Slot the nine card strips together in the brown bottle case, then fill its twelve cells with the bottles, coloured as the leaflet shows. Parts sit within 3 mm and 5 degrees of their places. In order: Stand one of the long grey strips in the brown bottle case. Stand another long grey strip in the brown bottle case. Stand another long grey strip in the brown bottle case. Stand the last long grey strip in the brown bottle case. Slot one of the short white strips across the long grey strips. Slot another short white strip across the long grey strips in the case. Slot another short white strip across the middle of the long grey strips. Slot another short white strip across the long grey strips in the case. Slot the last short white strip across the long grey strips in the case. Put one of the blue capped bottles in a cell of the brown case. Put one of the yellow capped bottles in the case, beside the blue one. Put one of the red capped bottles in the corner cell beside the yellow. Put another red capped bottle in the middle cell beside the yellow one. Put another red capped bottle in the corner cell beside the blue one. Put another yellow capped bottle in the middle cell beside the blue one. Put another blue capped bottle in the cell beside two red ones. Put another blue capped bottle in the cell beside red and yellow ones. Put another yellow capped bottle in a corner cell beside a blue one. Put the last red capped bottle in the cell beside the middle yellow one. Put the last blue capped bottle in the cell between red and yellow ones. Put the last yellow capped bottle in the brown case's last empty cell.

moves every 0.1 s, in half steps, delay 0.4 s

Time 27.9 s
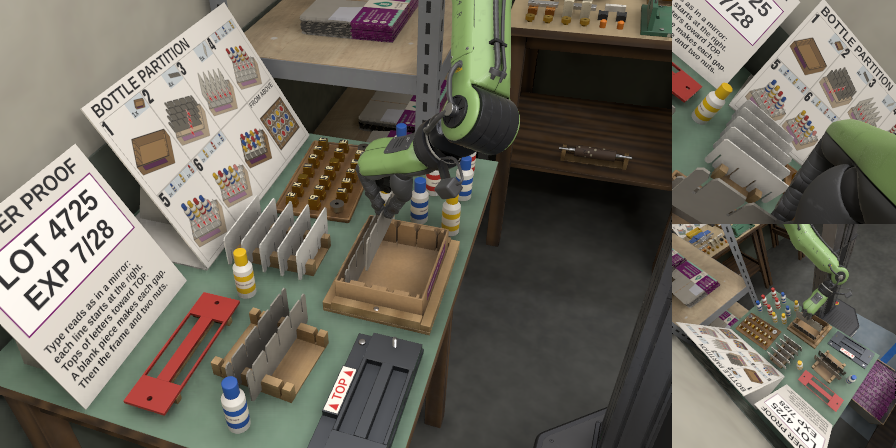C538 R510639436496597523411486544000t515538624i517549625m507545563r490543555e549548470

Rt503513495i501496498
hold
hold
R500504500
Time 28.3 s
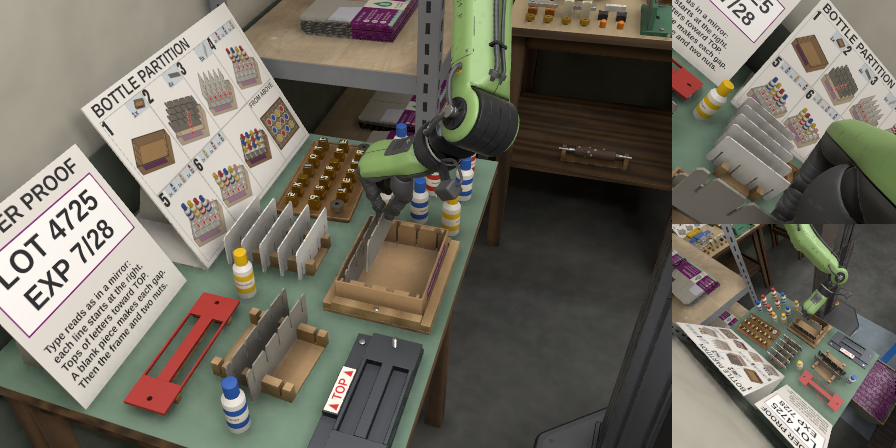C538 R510639436497597523411486544000t515538624i517549625m507545563r490543555e549548470

R500516500e500518500
R500530500e498532500
R500538500e498538500
R500530500e498532500
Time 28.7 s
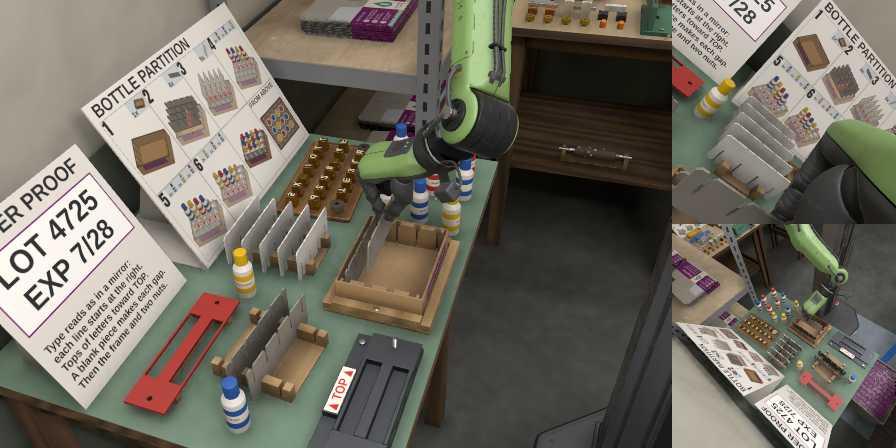C538 R511640436497597523411487544000t516538624i518549625m507545563r490543555e549549469

Re498516500
hold
hold
hold
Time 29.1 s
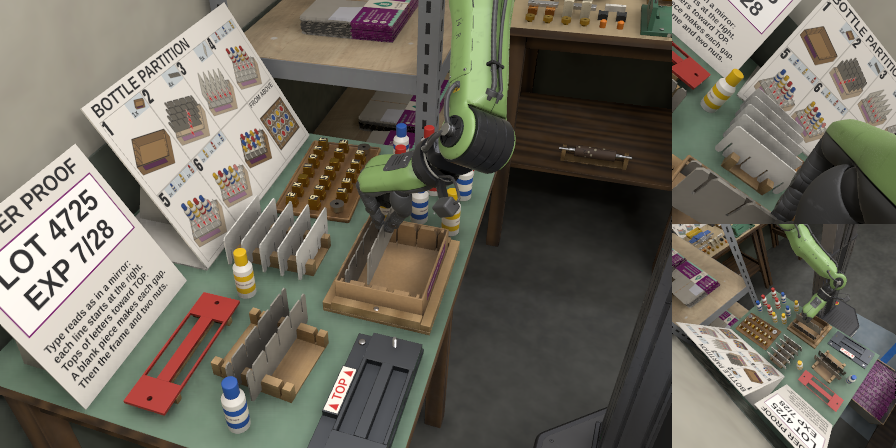C538 R510646437497597523411487544000t516538624i518549625m507545563r490543555e550554469

hold
R500506500e500508500
R500520500e500522500
R502534500e500536500
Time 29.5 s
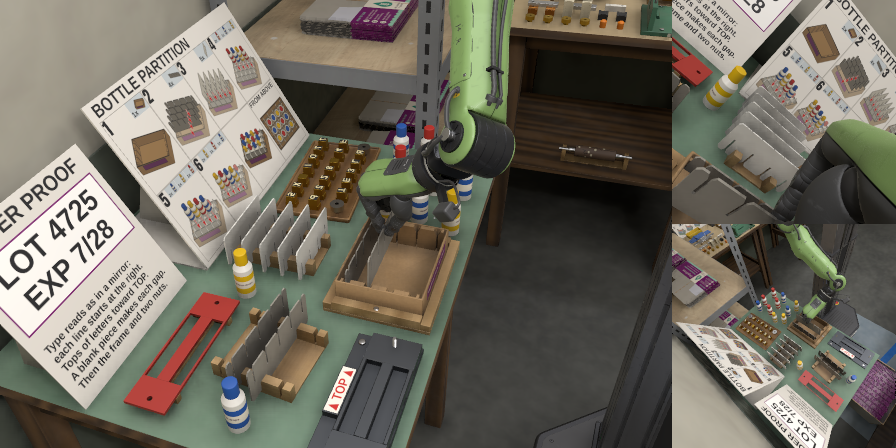C538 R510647437497597523411487544000t516538624i518549625m507545563r490543555e549556469

R502538498e498540500
R500532498e498534500
R500516500e498518500
hold
hold
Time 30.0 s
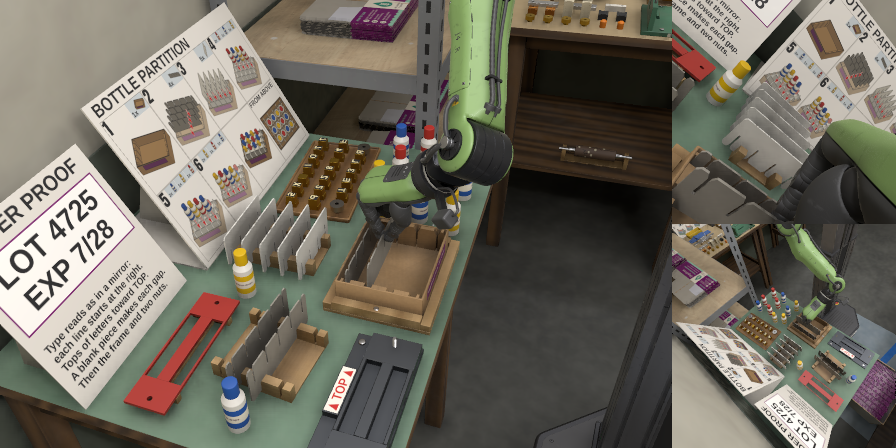C538 R510651437497597523411487544000t516538624i518549625m507545563r490543555e550559469

hold
hold
Rt501507498i500498499
Rt501500500i500501500
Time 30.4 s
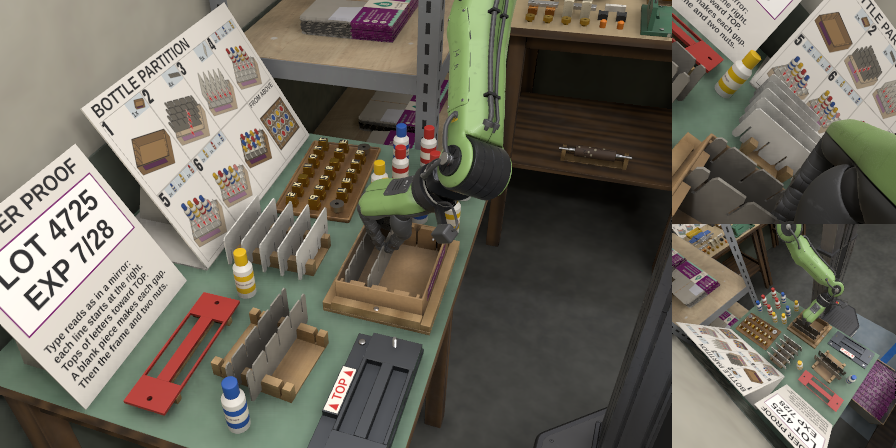C538 R510655436497597523411487544000t516538624i518550625m507545563r490543555e549564469

Rt500499500i500502501
Rt500498500i500503501
Rt500497499i499505501
Rt500493500i498512501m500499503r500499503
Rt500493500i498514501m500499507r500499505
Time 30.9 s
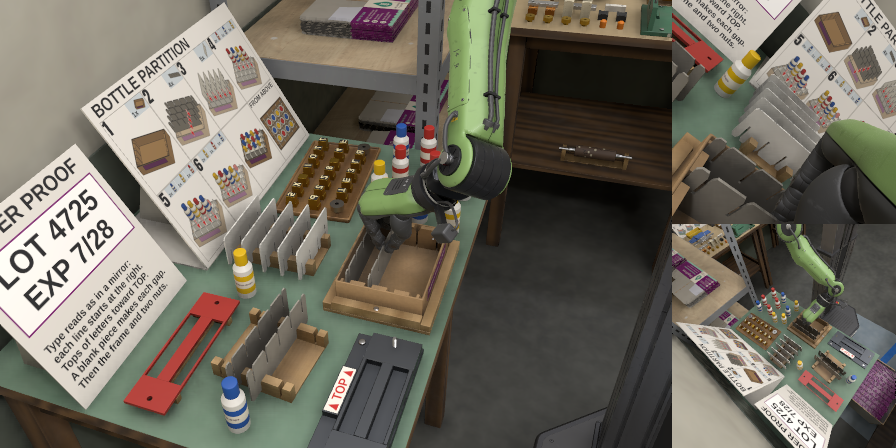C538 R510655437497597523411487544000t516537624i517549625m507545563r490543555e549564469

Rt500497500i498513501m500498507r500499506
Rt500502500i499506499m500499507r500499505
Rt500504500i500499498m500500502r500499505
Ri500497499m500500502r500499504
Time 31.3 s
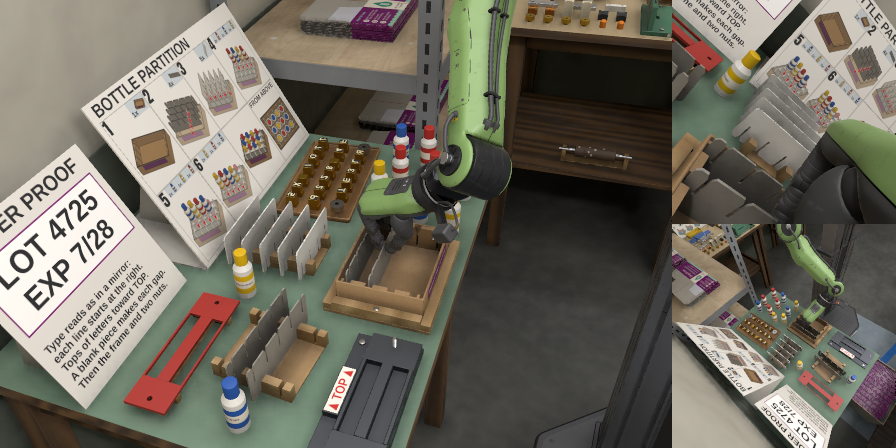C538 R510655437497597523411487544000t515533624i517552626m507545563r490543556e549564469

Rm500500502r500499503
hold
Rm500500502
hold
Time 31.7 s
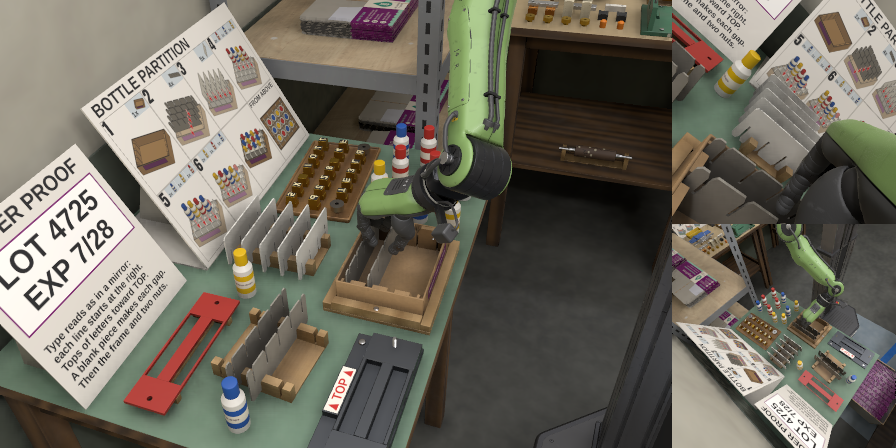C538 R510655437497597523411487544006t515531624i516563626m507543572r490541563e549564469

R498490498500496500500
R496474496502488502500
R485458485504484504500
R470452470507486509500
R451458452509492511500
